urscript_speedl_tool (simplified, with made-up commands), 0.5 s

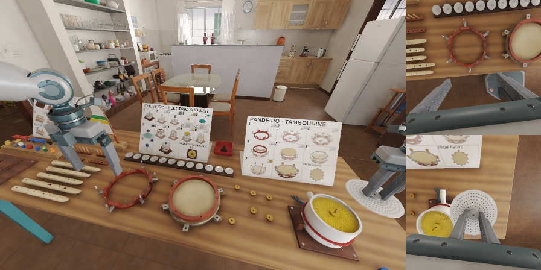R 557 417 288, 1 100 1, 95 0 -32, 30. L -338 348 332, 0 100 0, 99 0 -15, 128. Base. Camera 584, 0 55 83, 100 0 0

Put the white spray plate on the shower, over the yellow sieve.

right: speedl(in_tool([-0.111, -0.175, -0.008, 0.01, 0.00, -0.22]), a=5)
right: rq_move(255)
left: speedl(in_tool([0.000, 0.000, 0.000, 0.00, 0.00, 0.00]), a=5)
left: rq_move(0)
set_base([0.000, 0.000, 0.000])
